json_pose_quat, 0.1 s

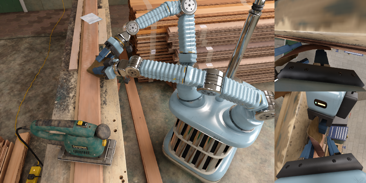R 372 -534 809, 86 -19 -48, 50 3 87, 44. L 428 -519 793, 24 -89 -39, 97 26 0, 0. Camera 913 102 1438, -55 -42 -72, -60 80 -1
{"right": {"position": [0.372, -0.534, 0.809], "rotation": [0.418, 0.633, 0.584, 0.290], "gripper": 0.044}, "left": {"position": [0.428, -0.519, 0.793], "rotation": [0.440, 0.506, 0.661, -0.337], "gripper": 0.000}}

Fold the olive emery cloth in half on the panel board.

{"right": {"position": [0.382, -0.533, 0.813], "rotation": [0.368, 0.653, 0.619, 0.232], "gripper": 0.038}, "left": {"position": [0.428, -0.519, 0.786], "rotation": [0.434, 0.509, 0.665, -0.332]}}
